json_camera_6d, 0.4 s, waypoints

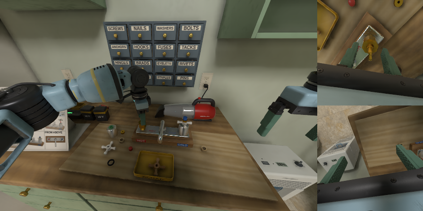R 340 72 278, 0 85 53, -99 -7 10, 110. L -81 64 513, -1 84 54, -33 -51 79, 51. Base. Head 7 32. Camera 455, 0 -84 -54
{"right": {"position": [0.340, 0.072, 0.278], "rotation": [-0.121, 0.527, -0.841, -0.993, -0.066, 0.102], "gripper": 0.110}, "left": {"position": [-0.081, 0.064, 0.513], "rotation": [-0.944, 0.173, -0.281, -0.330, -0.513, 0.793], "gripper": 0.051}, "base": [0.000, 0.000, 0.000], "head": [0.125, 0.567]}

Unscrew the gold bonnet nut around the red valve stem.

{"right": {"position": [0.340, 0.072, 0.278], "rotation": [-0.121, 0.528, -0.841, -0.993, -0.065, 0.102], "gripper": 0.110}, "left": {"position": [-0.081, 0.087, 0.528], "rotation": [-0.992, 0.065, -0.112, -0.129, -0.538, 0.833], "gripper": 0.051}, "base": [0.000, 0.000, 0.000], "head": [0.126, 0.566]}
